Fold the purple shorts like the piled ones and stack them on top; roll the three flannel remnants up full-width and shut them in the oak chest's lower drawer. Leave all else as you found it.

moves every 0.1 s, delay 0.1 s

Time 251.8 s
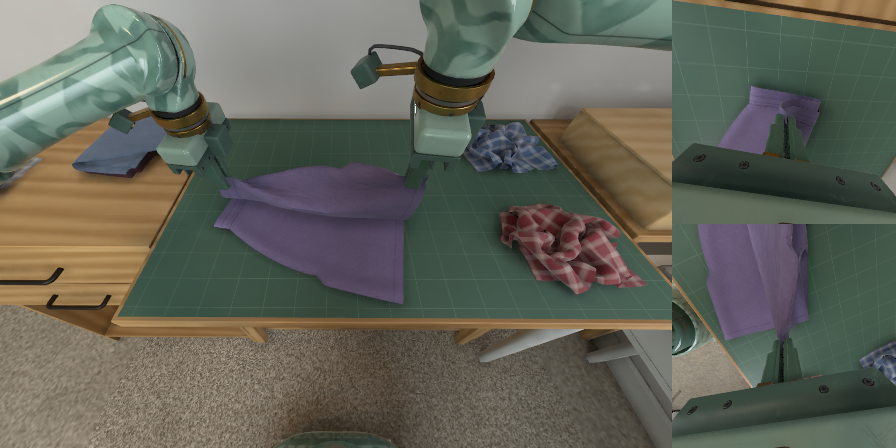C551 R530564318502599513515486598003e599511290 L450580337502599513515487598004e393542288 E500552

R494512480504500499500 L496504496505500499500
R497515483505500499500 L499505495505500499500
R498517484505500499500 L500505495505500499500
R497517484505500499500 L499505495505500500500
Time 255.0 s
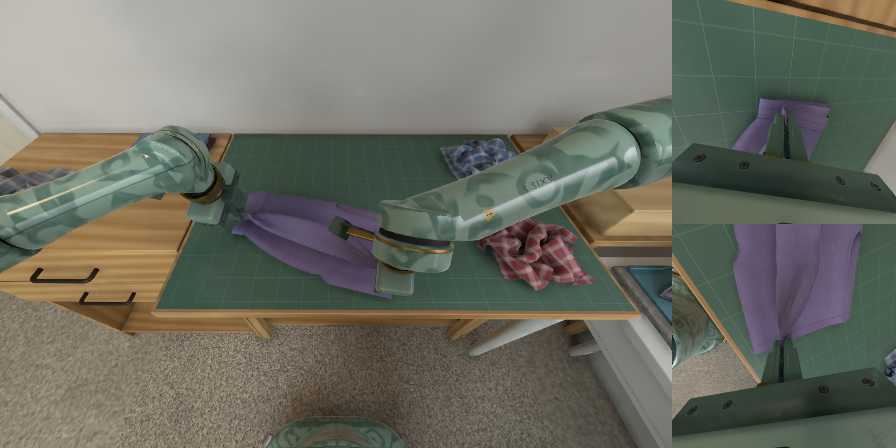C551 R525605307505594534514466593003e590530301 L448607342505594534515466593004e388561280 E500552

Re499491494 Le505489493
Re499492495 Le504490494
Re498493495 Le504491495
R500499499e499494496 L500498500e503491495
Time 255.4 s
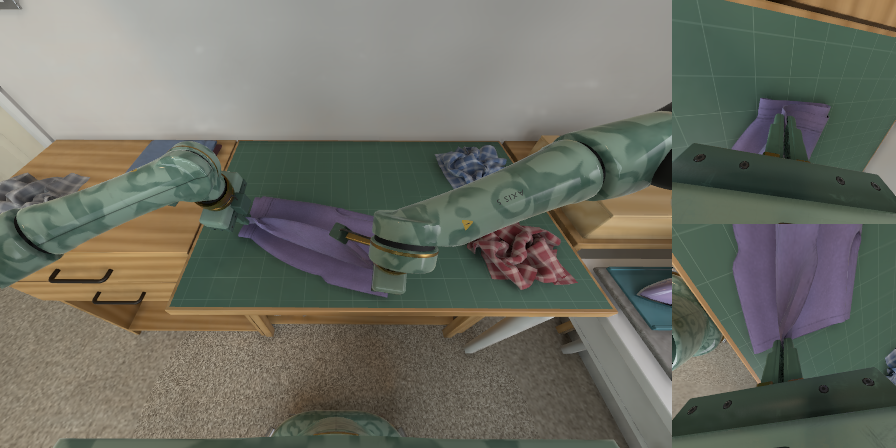C551 R525613311505594534514466593003e589535302 L448616346505594534515466593004e390565281 E500552

R500498499e499495496 Le503493496
Re500498497
hold
hold
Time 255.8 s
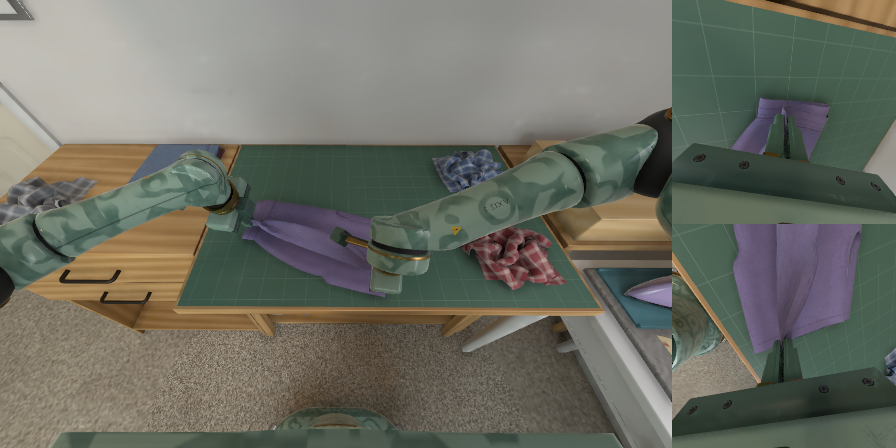C551 R525618313505594534514466593003e589538303 L448621348505594533515466593004e391568282 E500552

hold
hold
hold
hold
hold
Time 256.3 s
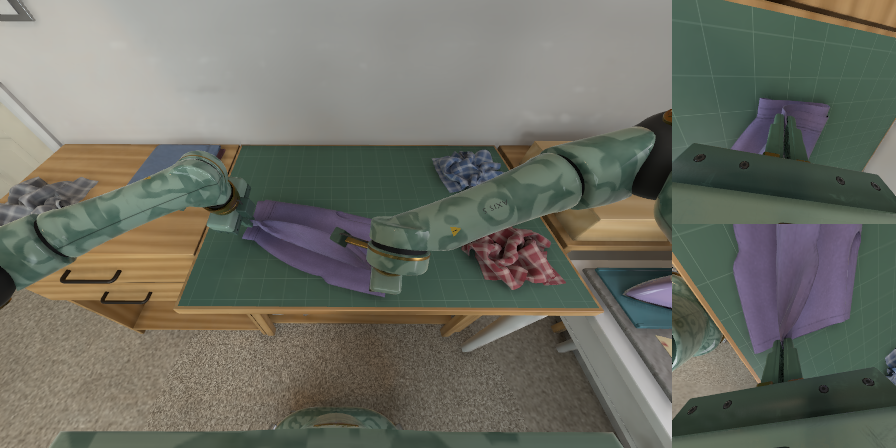C551 R525619313505594534514466593003e589539303 L448621348505594534515466593004e391568282 E500552

R500501499504500499500 L500500499505500499500
R500504499507501499500 L500501499510500498500
R500505498508501499500 L500502498512500498500
R499505497508500498500 L500501499513500498500
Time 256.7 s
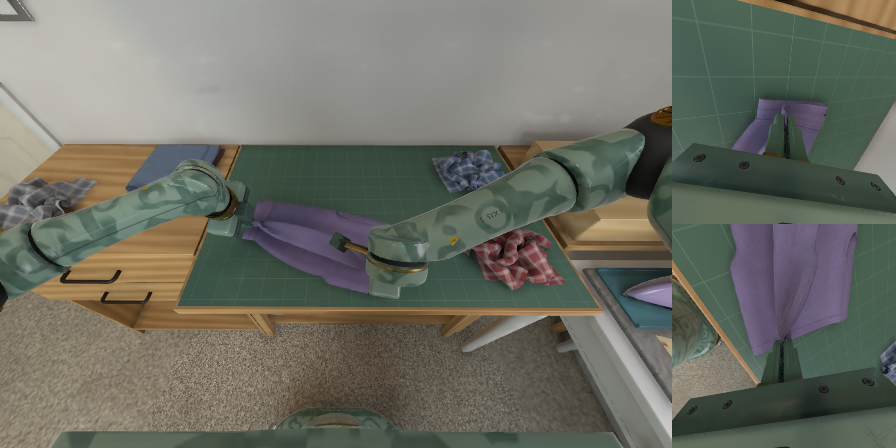C551 R525620313506592539515460591003e587539304 L448622348507591542514458590004e390569279 E500552

R499505498508500498500e479491506 L500502499513500498500
R499505498508500499500e472483506 L500502498512500498500
R498504497508500499500e464475506 L500502498512500498500
R499505497508500499500e456472505 L500502498512500498500
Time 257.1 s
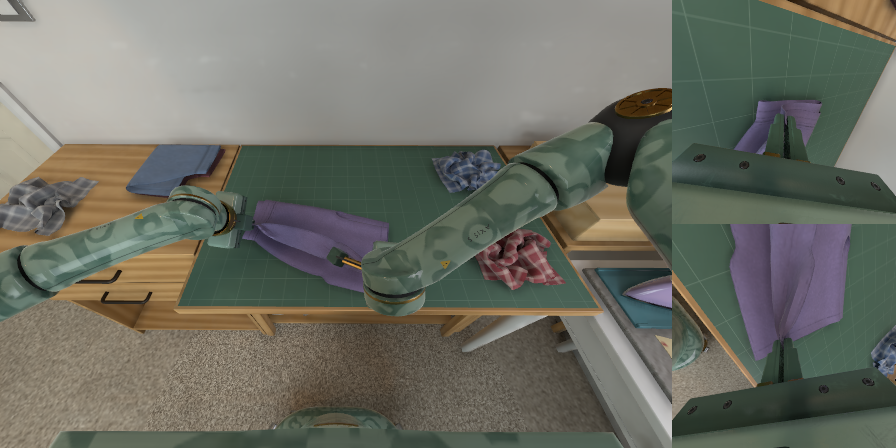C551 R525622312508586550514450585003e580536306 L448623348509582557513442581004e386572273 E500552

R499505498508500498500e449472502 L500502498512500498500
R500504499508500498500e448476498 L500502499511500498500
R501501499e468485497 L500500499507500499500
Re488494498 L500500499503500500500
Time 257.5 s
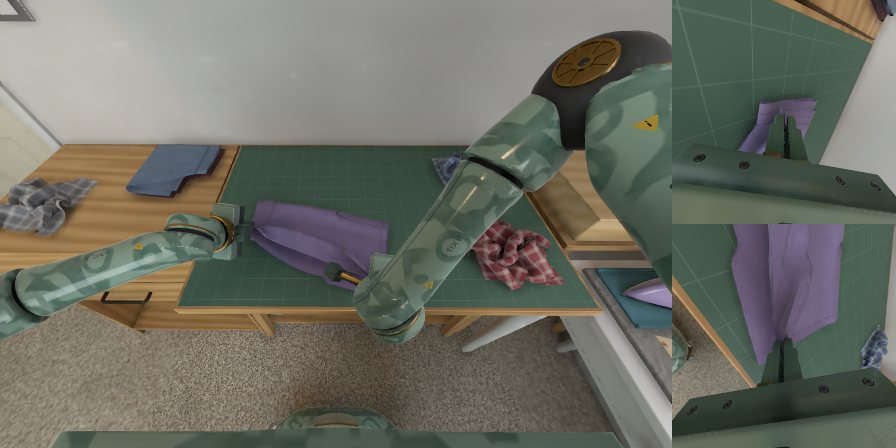C551 R524624312509580559512440579003e560526307 L448624347511572569511430571004e384575268 E500552

L501499500
hold
hold
R500499500501500500512 L500499500500500500511
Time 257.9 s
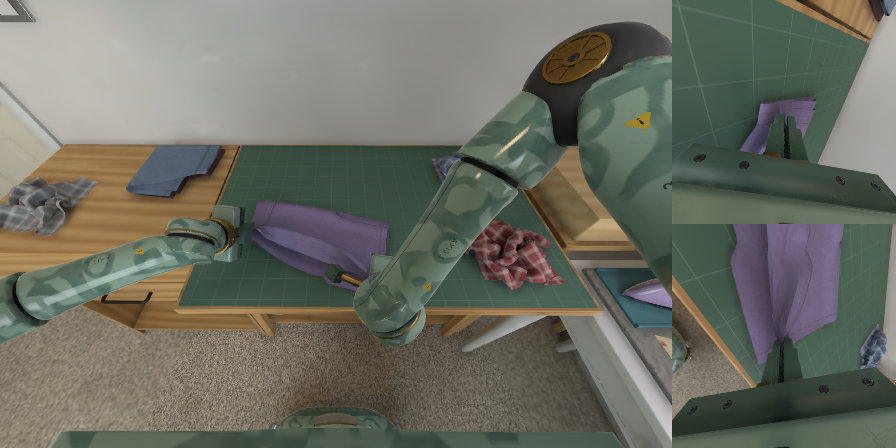C551 R525625312510580559512440579003e557524306 L448624347511571570511429570004e384575267 E500552

R500500500
R500500499500500500500
L500499499
R500499500500500500515 L500499499500500500515
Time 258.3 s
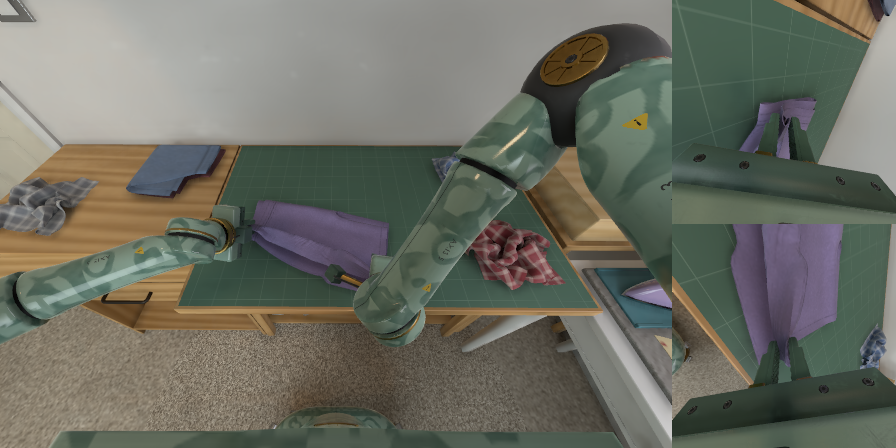C551 R525625312510580559512440579015e556524306 L448624347511571570511429570015e384575267 E500552

hold
hold
hold
R502497497499500500500 L498497498
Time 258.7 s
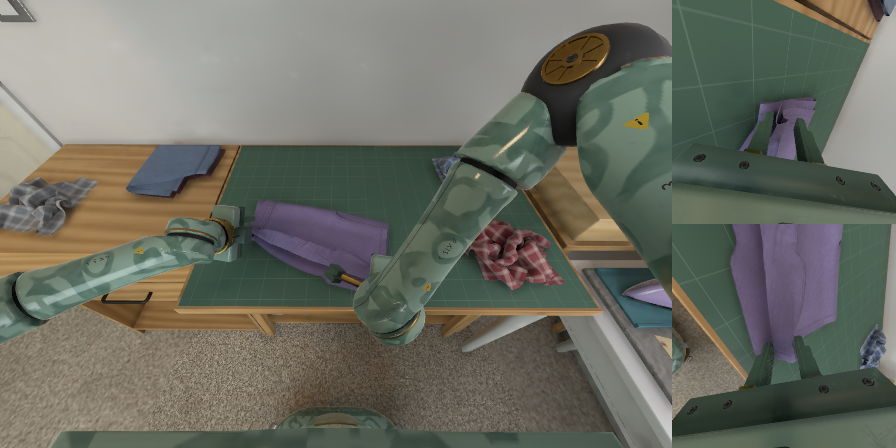C551 R525625312510580560512440579030e557524306 L448624347511571570511429570030e384575267 E500552

R506491494497500501500 L495491493
R509487491495500501500 L492486490
R511486490495500501500 L491484488
R511486490495500501500 L490484488
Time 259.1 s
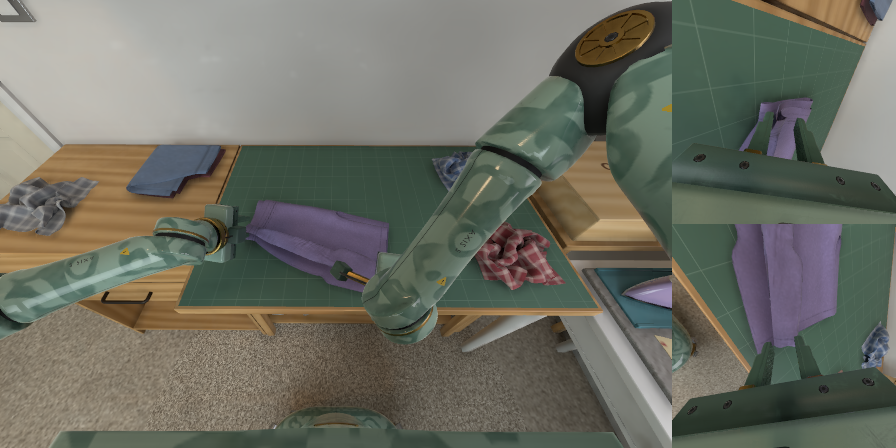C551 R527621309509583556513444582030e561521306 L446620344511571570511429570030e382573265 E500552

R510485490494500501500 L490484489
R508488492495500501500 L492487491
R505494496 L496493495
hold
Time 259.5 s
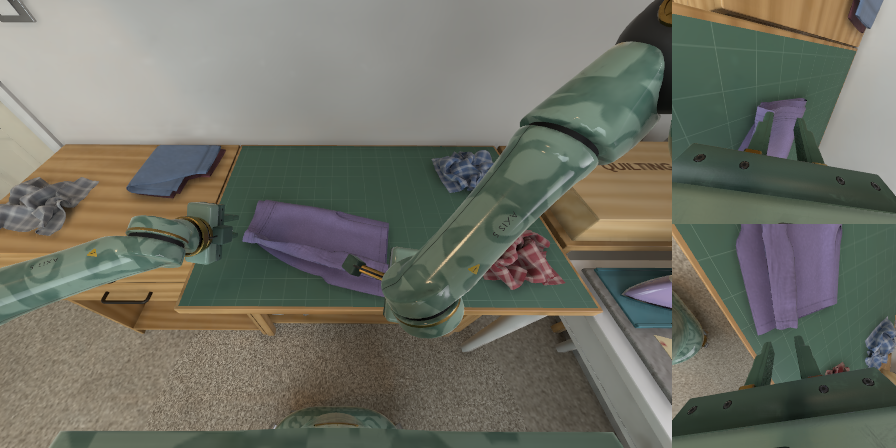C551 R531616306507586550514450585030e569515304 L442614340511571570511429570030e377568262 E500552

hold
R500499500
hold
hold
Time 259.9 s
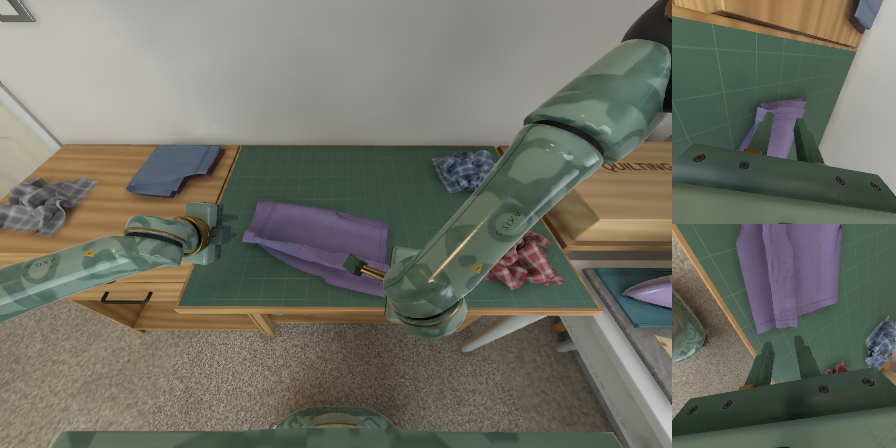C551 R531616306508587550514450585030e570515304 L442614340511571570511429570030e377568261 E500552

hold
R496501509495501500496 L510501502493501501496
R492502518490502501492 L520503503486502503492
R490502523488502503500 L525503504483502504500
R490502523488502503495 L525503503482502504495
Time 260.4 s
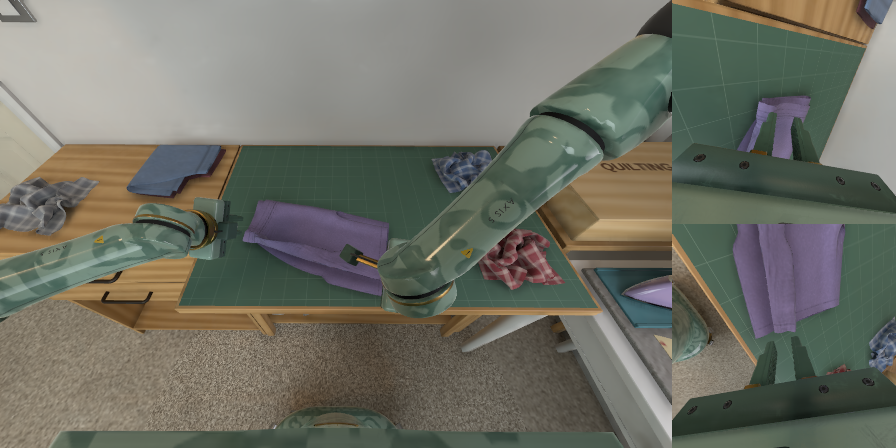C551 R530616309508590544515456588022e573515304 L446615341510577563513436576022e380569267 E500552

R490501522489502503500 L524502502482502504500
R489501522489502503496 L524501503482502504496
R490501522488503503500 L525501503483502504500
R490501522488503503496 L525501502483502504496
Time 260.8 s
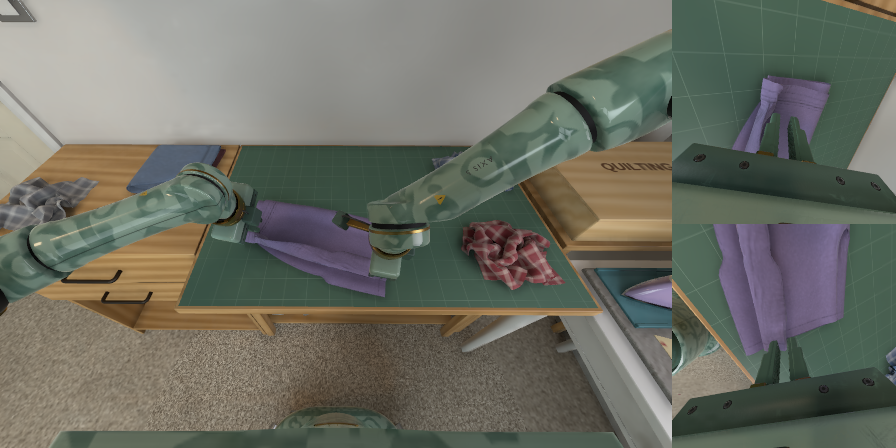C551 R525617319506596528519472594013e578517303 L456616342507591540519459589013e392569281 E500552

R489501522488502503500 L524501502482502504500
R489501522489502503500 L524501502482503504500
R490501522489502503500 L524500503483503503500
R491502520489502503500 L523501502484502503500
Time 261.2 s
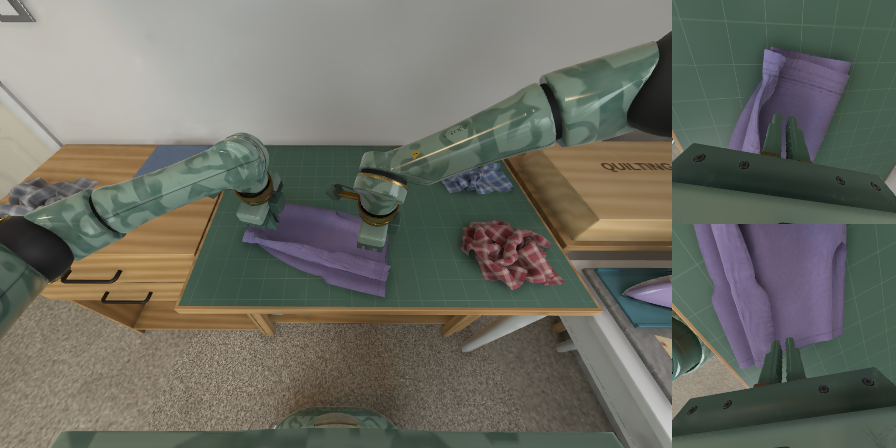C551 R521618329503599510524489596008e577522305 L467617343503599516524484596008e406566294 E500552

R493507512493501502500 L515506501490501502500
R497514504498500501503 L505513500496500501503
R500517499501500500503 L499517499500500500503
R500517499 L499517499501500500496
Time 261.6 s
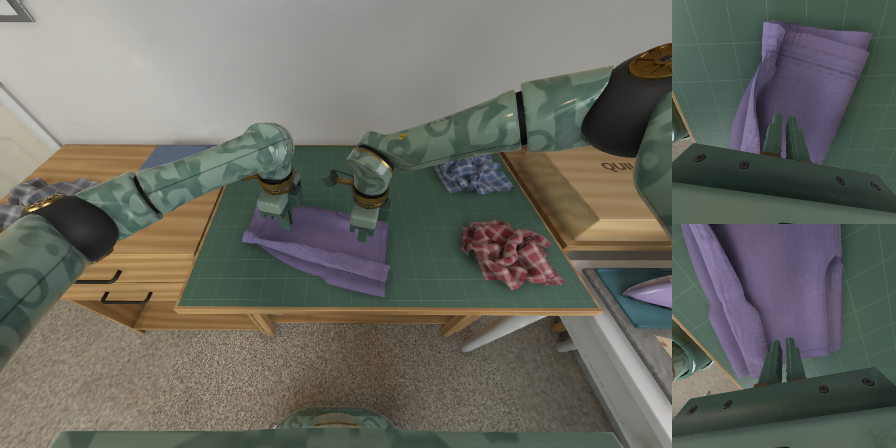C551 R518621334500600499526501597009e574528306 L473620344500600500526501597011e417565299 E500552

R500517500500500500497 L501517499
R500516499 L501516499
R498510492e496502501 L498510494
R496503486 L496503488
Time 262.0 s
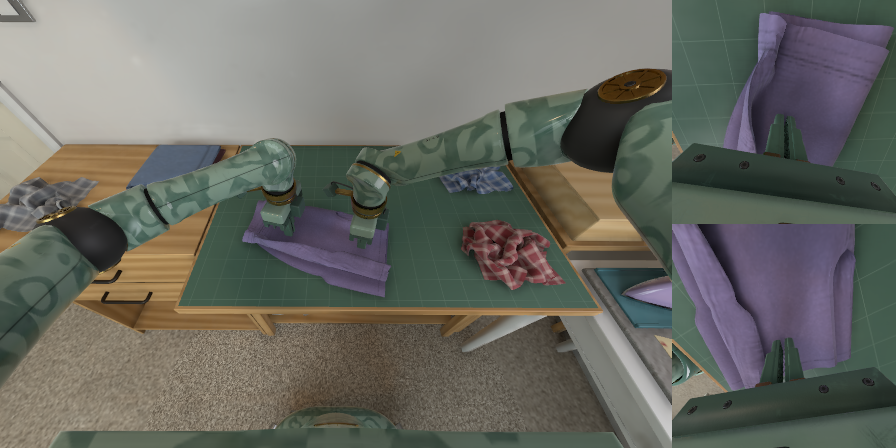C551 R518629334500600499526500597005e572533307 L473627344500600500526500597003e418569297 E500552

R494499483 L494499485
R494499482 L494498485
R494499482 L495499485
R494499483 L495500486
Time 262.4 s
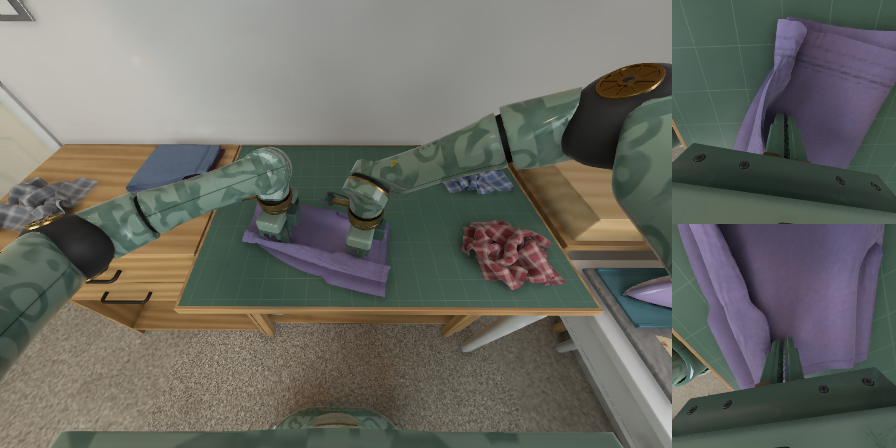C551 R516629328500600500526500597005e571531307 L471628339500600501526499597003e413570295 E500552

R494499483 L496500485
R495499483 L496499485
R495499483 L496499486
R495499484 L495498487
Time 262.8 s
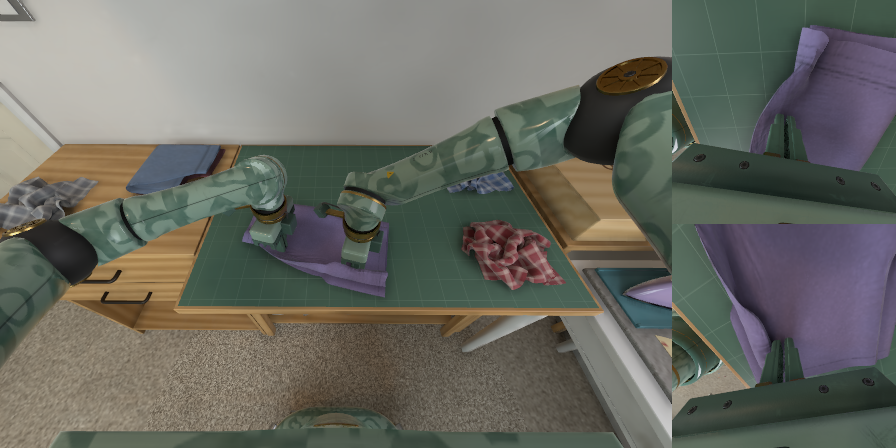C551 R513629321500600500526500597005e570530307 L469628333500600501526499597003e409570293 E500552

R494498484 L495498487
R494498484 L495498487499500500500
R495498484 L496498486
R495498484 L496498487
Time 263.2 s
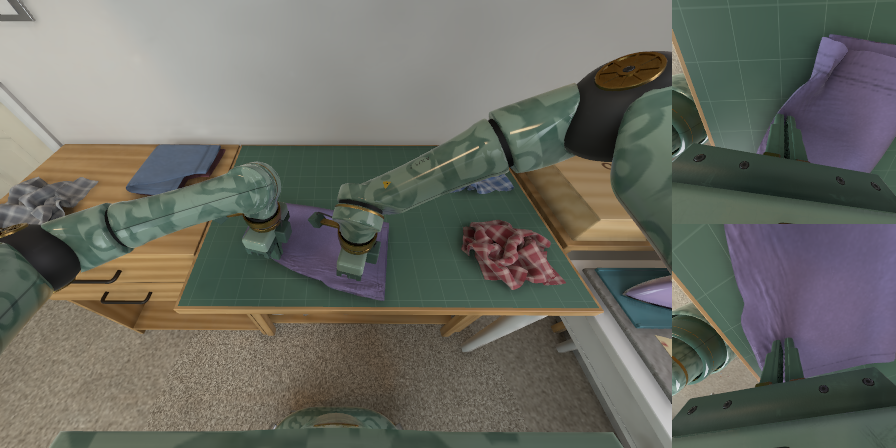C551 R511628314500600500526500597005e569529307 L467627327500600501526500597003e405570291 E500552

R495498484 L496498487
R495497484 L496497487
R495491487 L496491488
R496484489 L497484490
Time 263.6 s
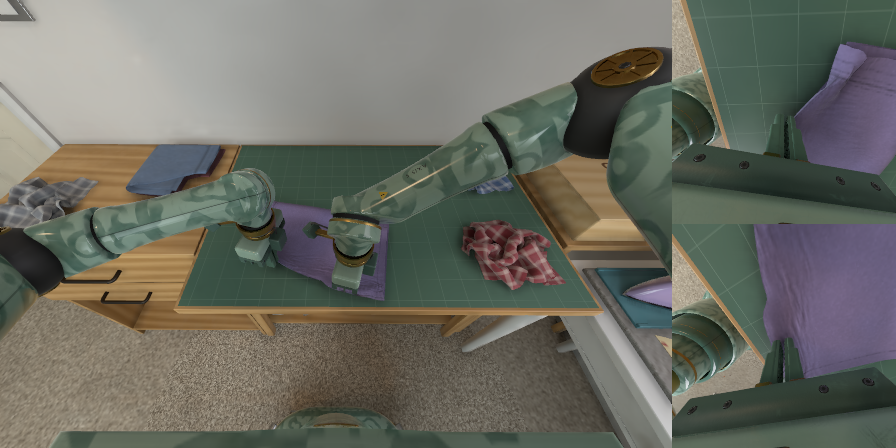C551 R509627308500600500526500597005e567528307 L466626322500600500526500597003e401569289 E500552

R497480491 L497480492
R498481492 L498481492
R499487495 L498488494
L499495497
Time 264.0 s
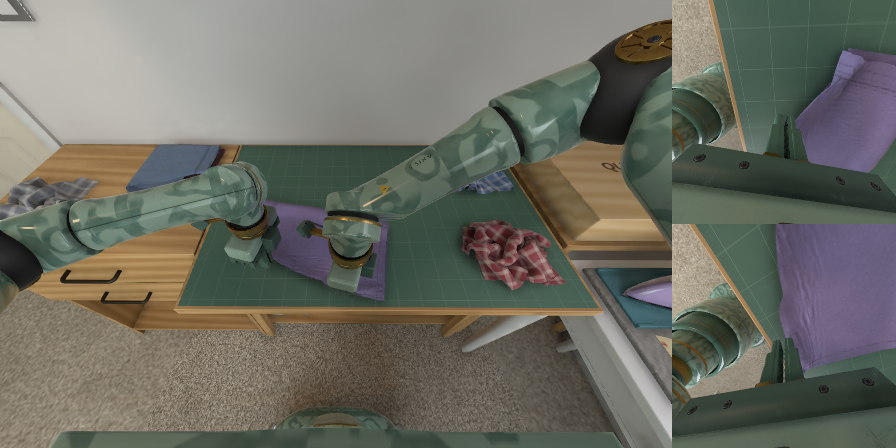C551 R508620304500600500526500597005e567523306 L464619318500600501526500597003e398565289 E500552

hold
R500500500
L500500500
hold
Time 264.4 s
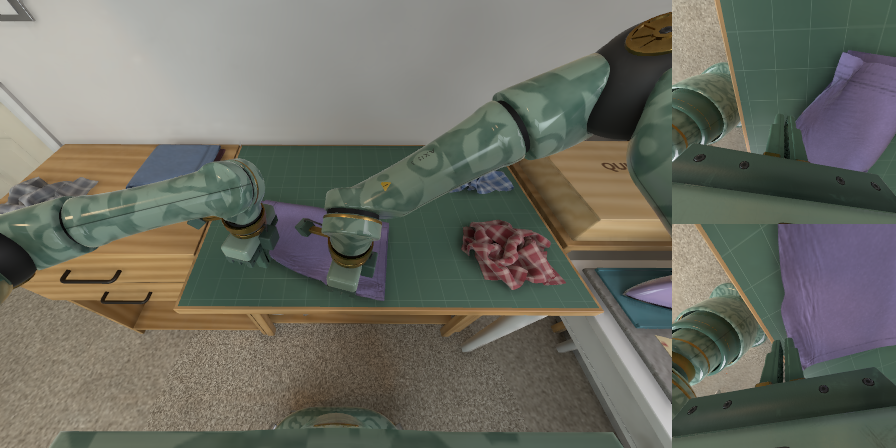C551 R508619303500600500526500597005e568522306 L464618318500600500526500597003e398564289 E500552

hold
R500499499
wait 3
B501502500
B504507500
B509514500
R498500500 B514521500
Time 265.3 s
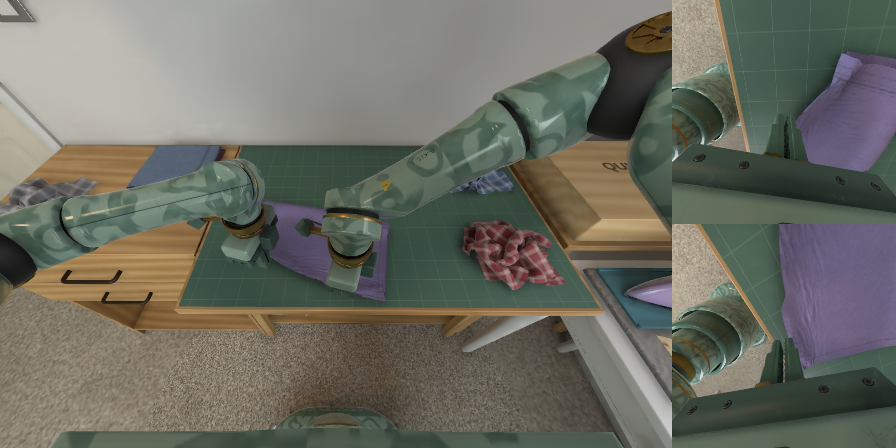C551 R507619303500600500526500597005e567522306 L464618318499600500526500597003e397564290 E500552

B518527501
B520531501
B522535500
B524537500
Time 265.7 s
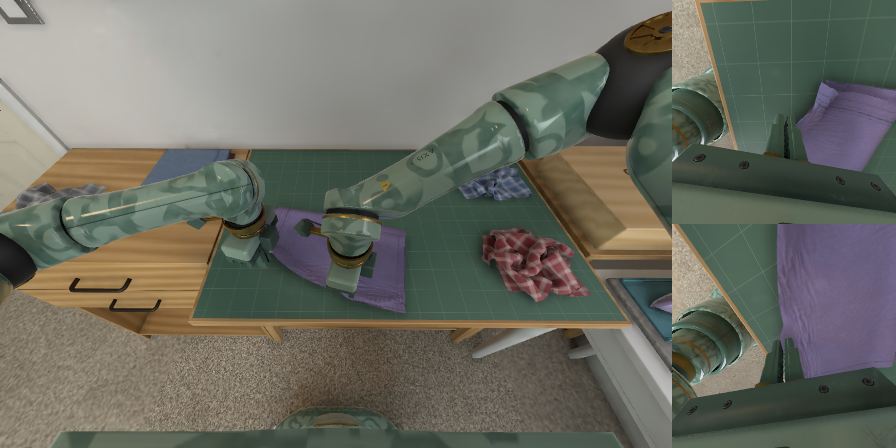C551 R507619303500600500526500597005e567522306 L464618318500600500526500597003e398564289 E500552

B524537501
B523535501
B520531500
B517527500
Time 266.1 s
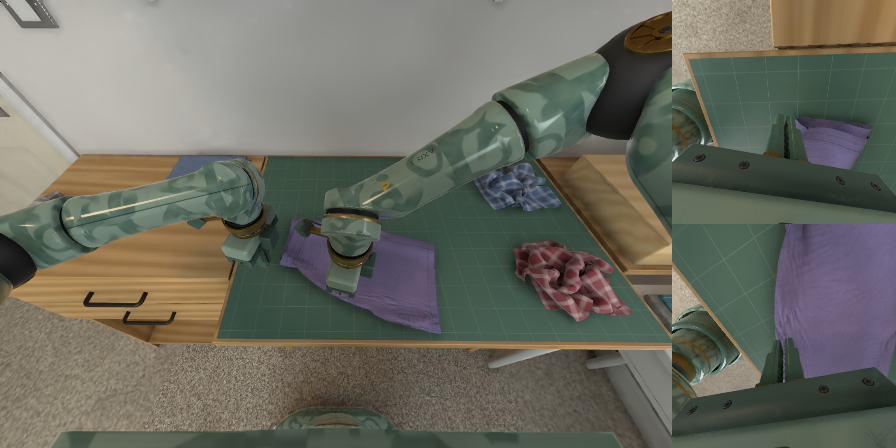C551 R507619303500600500526500597005e568522306 L464618318500600500526500597003e398564289 E500552

B513521501
B509514501
B505506500
hold
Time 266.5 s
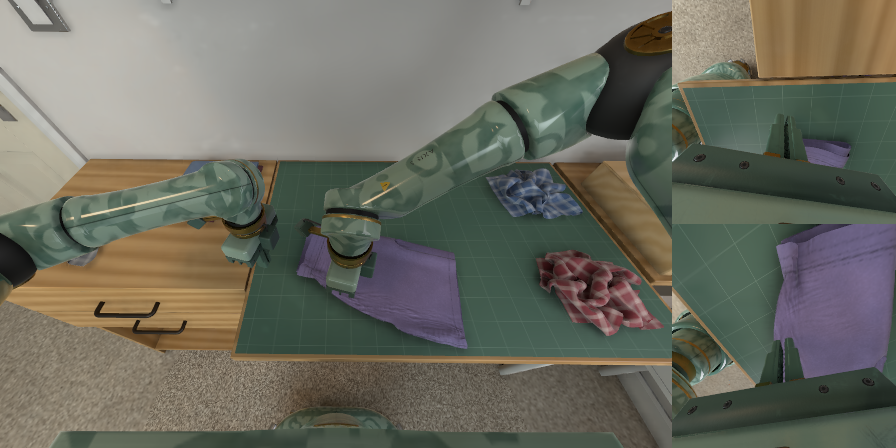C551 R508619303500600500526500597005e568522306 L464618318500600500526500597003e398564289 E500552

hold
hold
hold
hold
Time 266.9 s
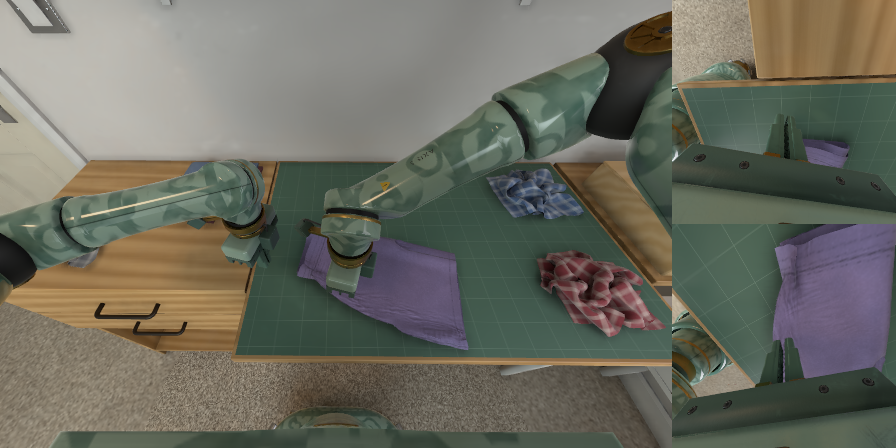C551 R507619303500600500526500597005e567522306 L464618318500600500526500597003e398564289 E500552

hold
R497500504500507500505 L495497499500492500506
R493500509501513499509 L489496499500484500510
R491500511501516499500 L486495499500481500500
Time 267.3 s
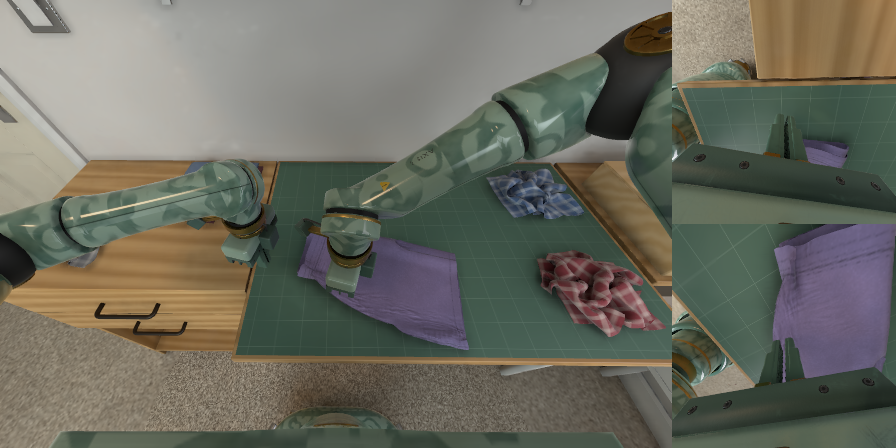C551 R507619304500600500529500596010e567523306 L463618318500600500522500597003e397563289 E500552

R491500511501517499504 L487495498500481500505
R492501511501517499500 L488495498500481500500
R492501511501516498505 L487495499500481500505
R492500511501516498500 L486495499500480500500
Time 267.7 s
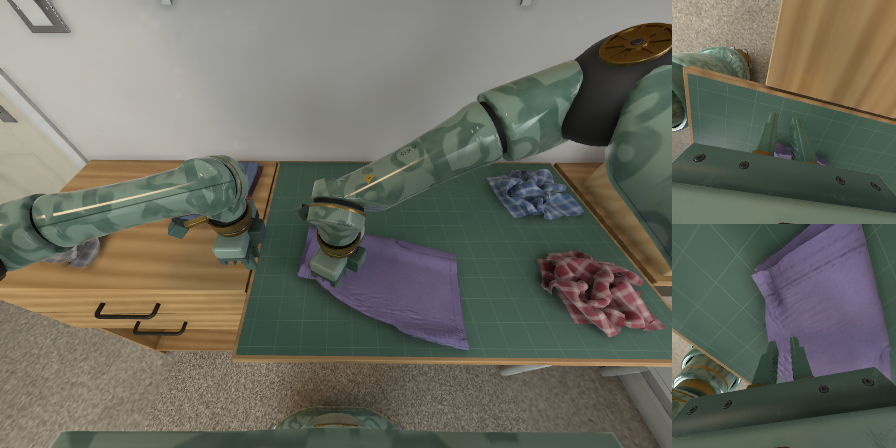C551 R503619309502600501551498586018e564525307 L458616317500600500495500600018e392560287 E500552

R492500511501517499504 L487495499500480500504
R492500511501517499500 L488495499499481500500
R492500511501516499505 L488494499499481500505
R492500511501516499500 L487494498500481500500
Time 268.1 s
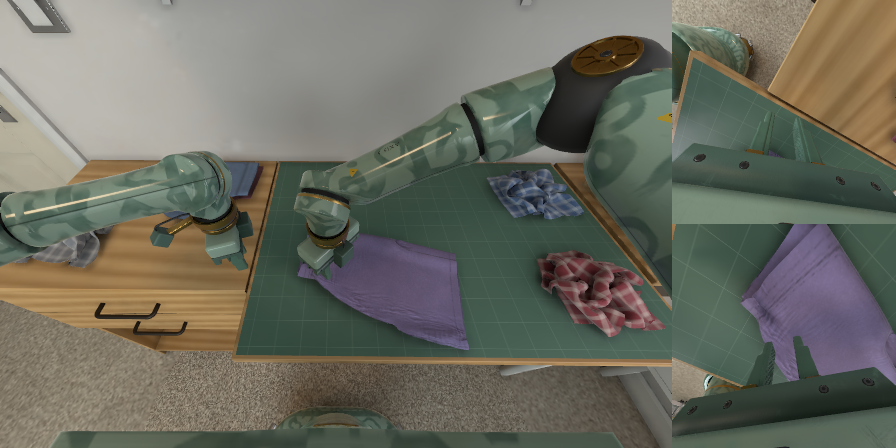C551 R500620313505600501571496571027e560527307 L452614317500600500467500594027e388557284 E500552

R492500511501516499505 L487495498500481500504
R492500511501516499500 L487495499500481500500
R492501511501517499505 L487495499500481500505
R492501511501517499500 L487495498500481500500
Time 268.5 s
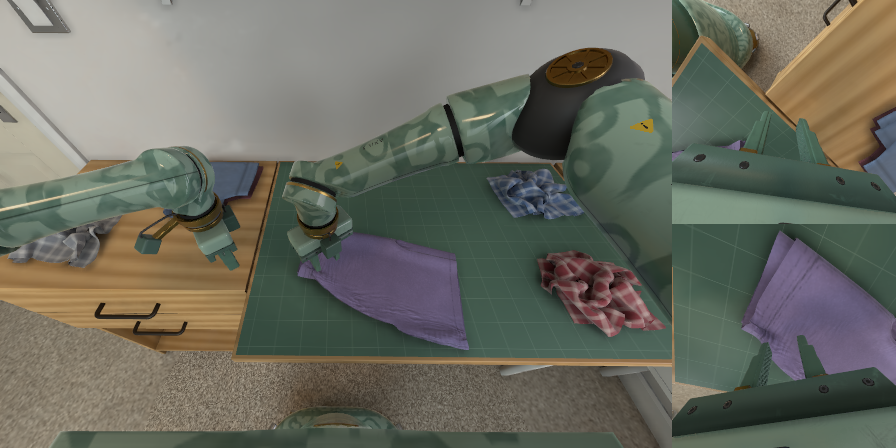C551 R497620318507600501585494552037e555529307 L447612317500600500442500581036e384554281 E500552

R492500511501516499504 L487495498500481500505
R492500510501516499500 L487495499500481500500
R492500510501516498505 L487495499500481500505
R492500511501516498500 L487495499499481500500
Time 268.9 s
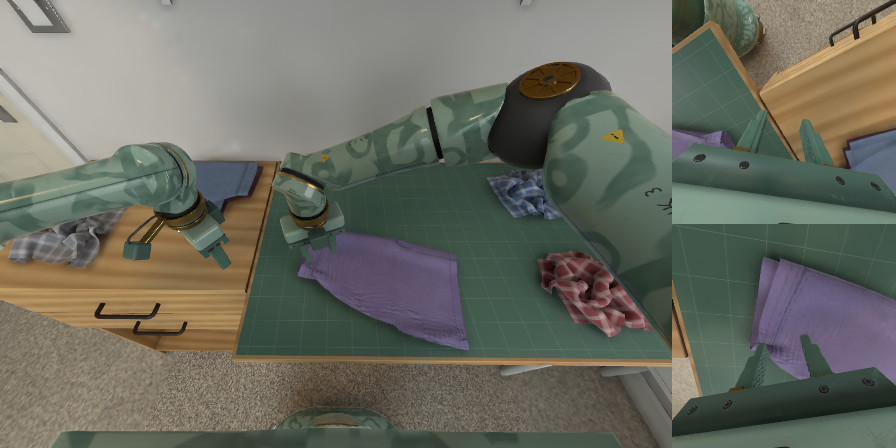C551 R493620323508600500595492530046e551531307 L441610316500600500421500562046e381551277 E500552

R492500511502516499505 L487495499499481500504
R492501511502516499500 L487494499500481500500
R492501510501516499504 L488494499500481500505
R492500510501517499500 L488495498500481500500
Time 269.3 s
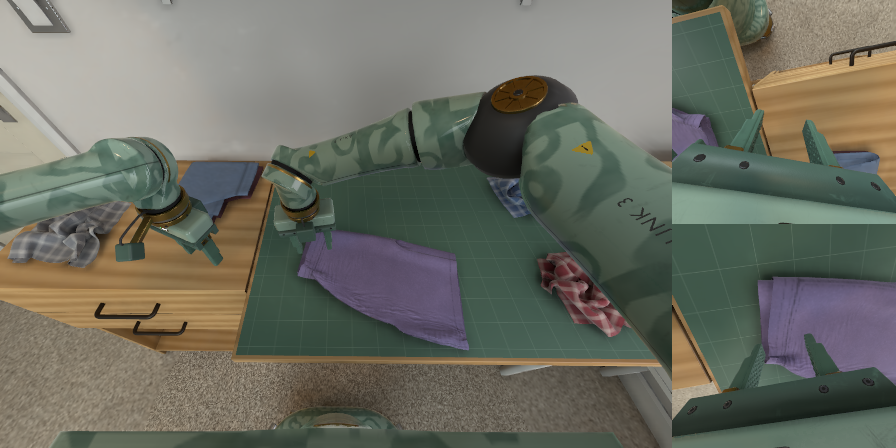C551 R490621328511599500599489507056e545534306 L436608316500600500407500538055e377549273 E500552

R492500510501515499500 L488496499500482500500
R495500507501510499500 L492497499500488500500
hold
hold
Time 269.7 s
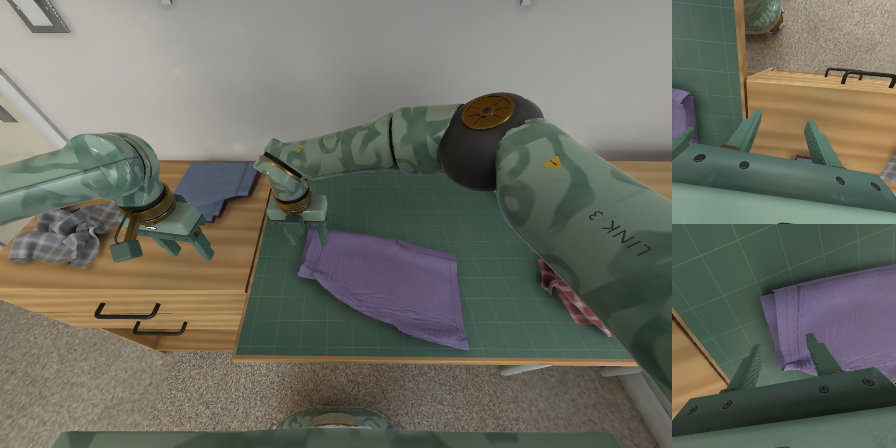C551 R487621332512599498598488486060e540537304 L431606316500600500401501514060e375547270 E500552

hold
hold
R500505499
R500512500
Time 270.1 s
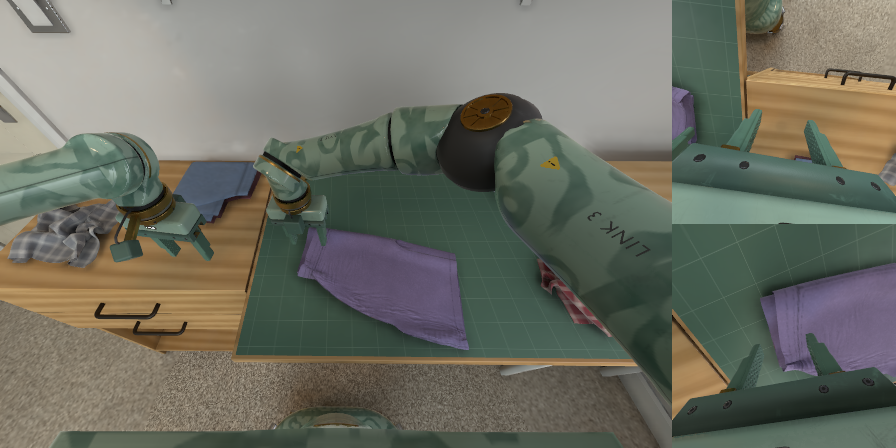C551 R487621332512599498598488486060e540537304 L431606316500600500401500514060e375547270 E500552

R500515500
R500515500
R500515499
R501514499
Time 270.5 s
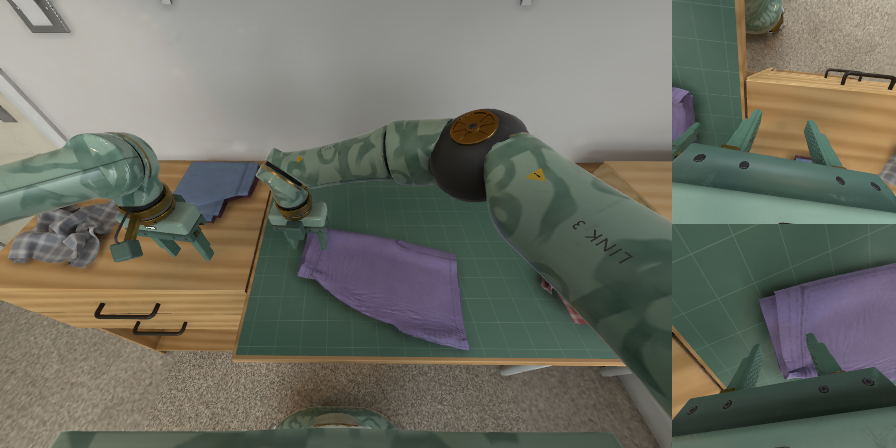C551 R487627332512599498598488486060e539541304 L431606316500600500401500514060e375547270 E500552

R501508500
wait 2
R500501499
hold
R500502499
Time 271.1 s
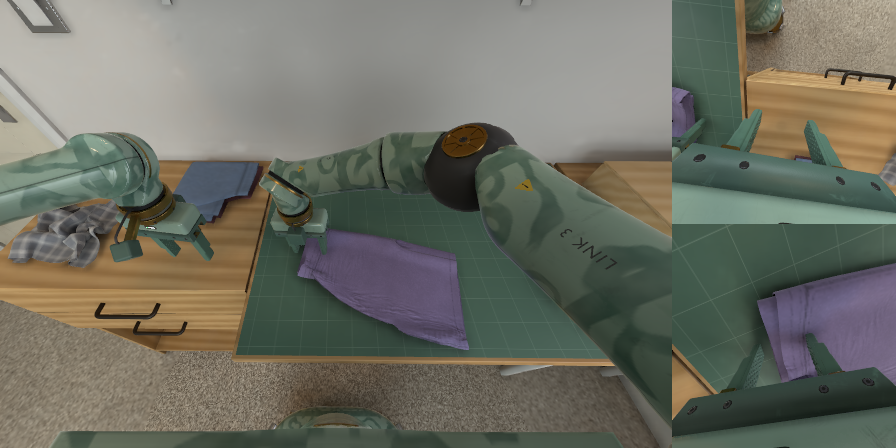C551 R487631332512599499598488486060e538543304 L431606316500600500401500514060e375547270 E500552

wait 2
R502502499500500500494
R503502499500500500487
R504502499
R505501499500500499492
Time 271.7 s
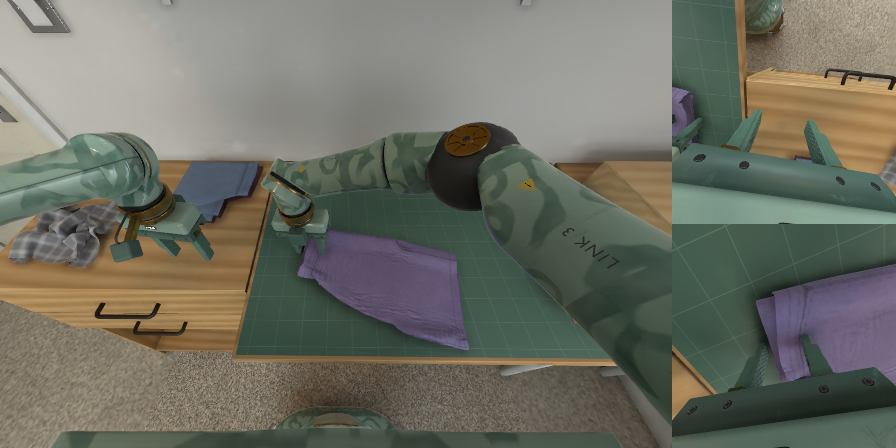C551 R487631332511599499598489486047e539543304 L431606316500600500401500514060e375547270 E500552

R506501499
R505501499500500499490
R505501499500500500490
R504501499500500500495
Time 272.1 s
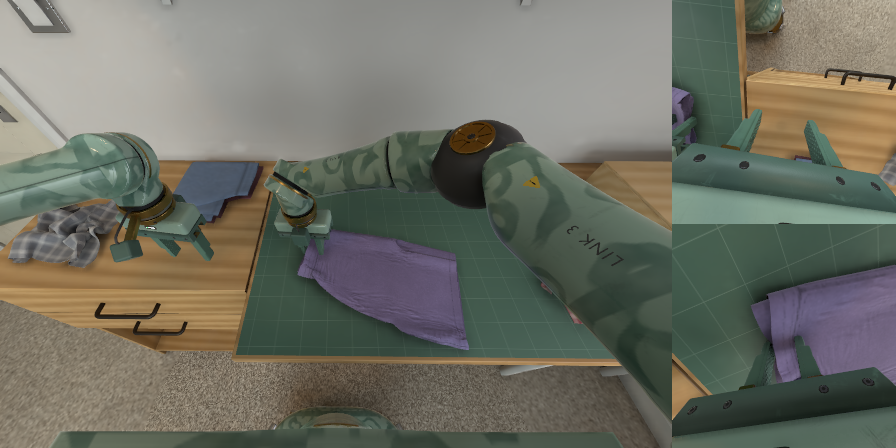C551 R489631331512599499598488485030e541543304 L431606316500600500401500514060e375547270 E500552

R505501499
R504502499500500500491
R504502499
R504502499500499500494
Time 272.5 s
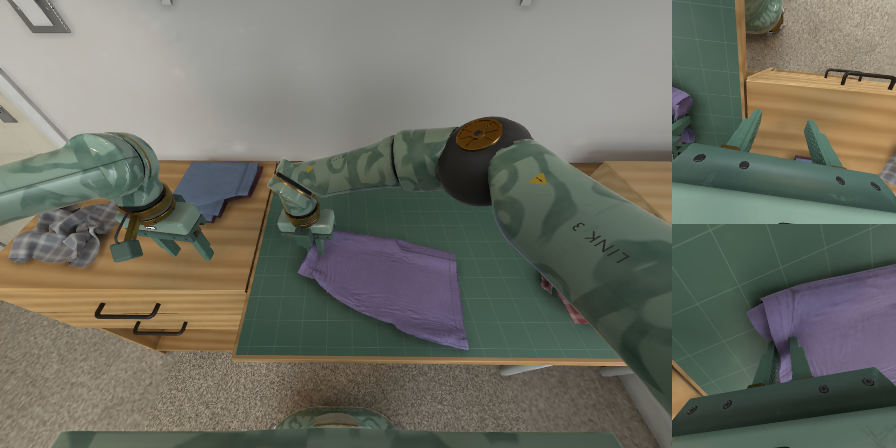C551 R490631331512599499598488485017e542542305 L431606316500600500401500514060e375547270 E500552

R505503499
R504503499500500500495
R504503499500500500495
hold
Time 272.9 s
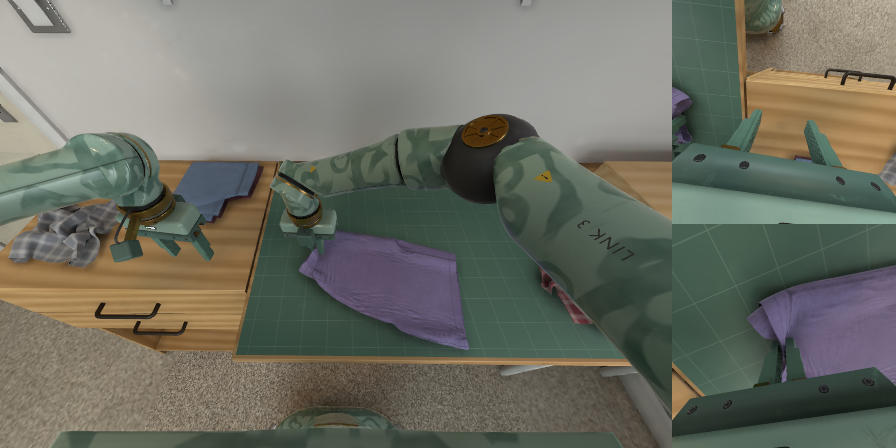C551 R491631331512599499598488486008e544542305 L431606316500600500401500514060e375547270 E500552

hold
R502503500
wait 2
R503496499500500502500
R505488499500500504500
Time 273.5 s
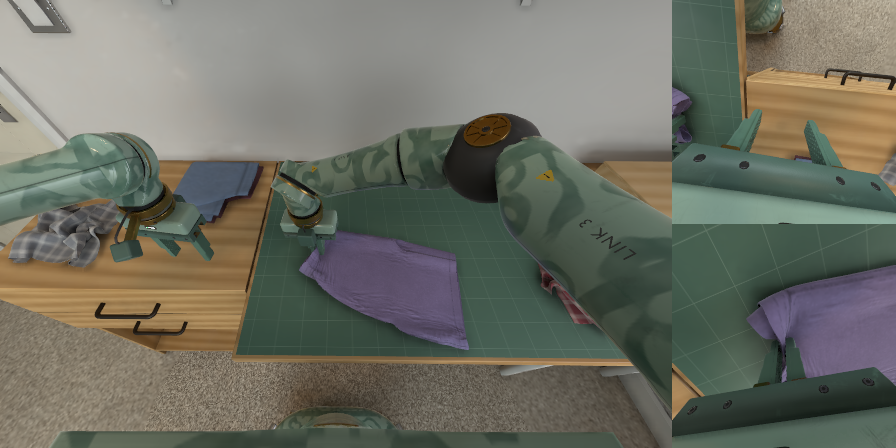C551 R492631331511599499598488486008e544542305 L431606316500600500401500514060e375547270 E500552

R505483499500500505500
R504482499501500505500
R503481499501500506500
R503482499501500506500
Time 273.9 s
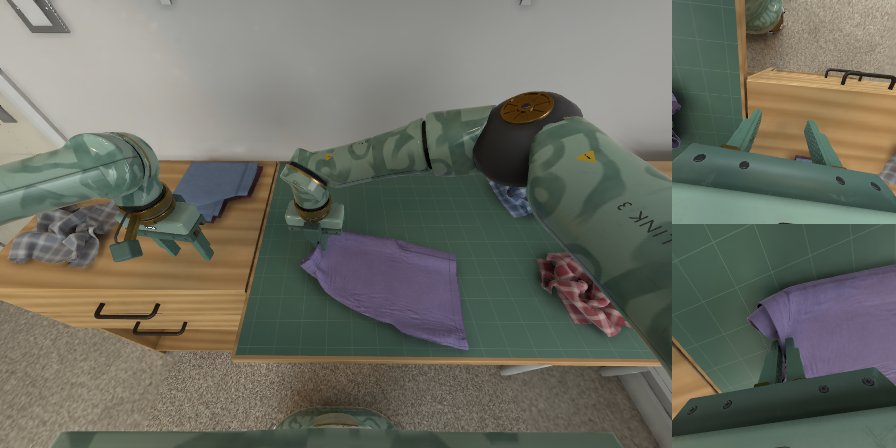C551 R493624331504600500599496486007e551537307 L431606316500600500401500514060e375547270 E500552

R502489500
hold
R500499500
hold
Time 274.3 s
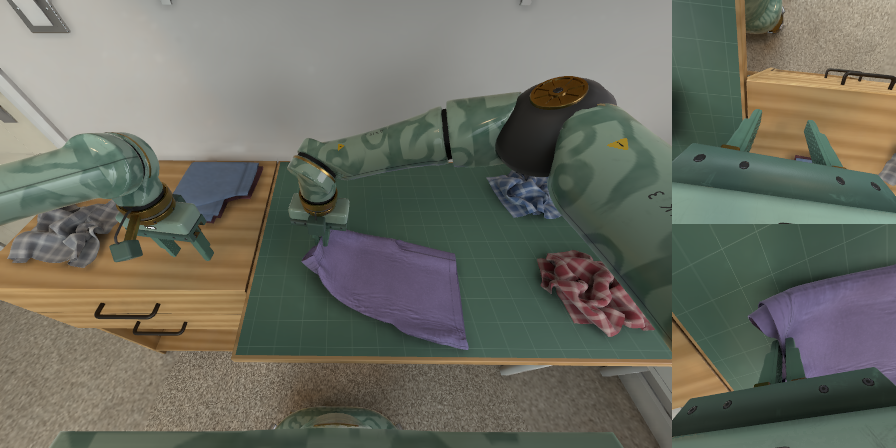C551 R494620331500600500599500486007e556534307 L431606316500600500401500514060e375547270 E500552

hold
hold
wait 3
R506492499501500507500
R511483499502500513500
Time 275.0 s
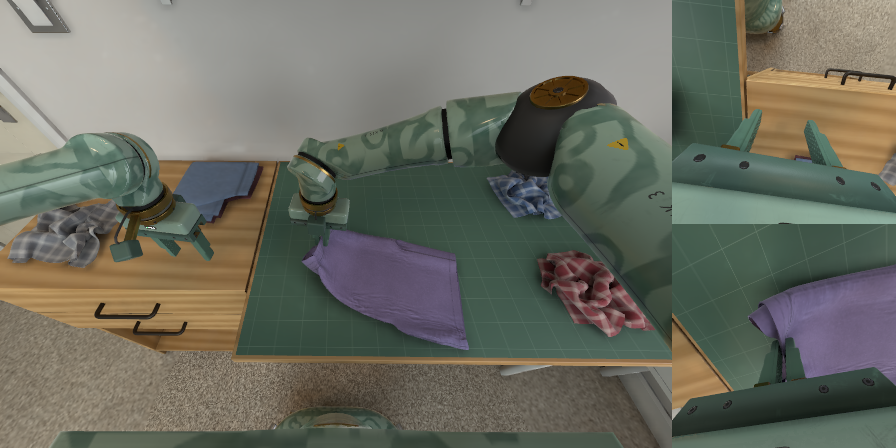C551 R494620331499600500599501486007e556534307 L431606316500600500401500514060e375547270 E500552

R514478498502500516500
R512479497502500516500
R511479498502500516500
R513479498502500516500
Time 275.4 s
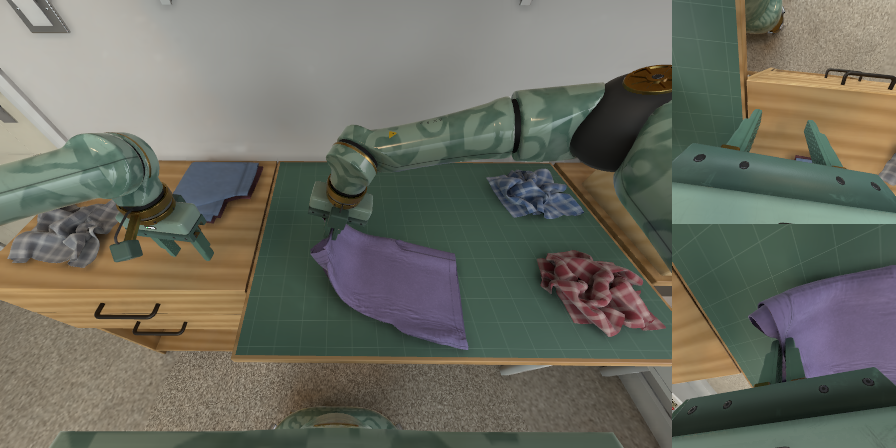C551 R499612330477597503596523486007e574532307 L431606316500600500401500514060e375547270 E500552

R517481497502500517500
R520484497502500517500
R521486497503500518500
R521486496503500518500
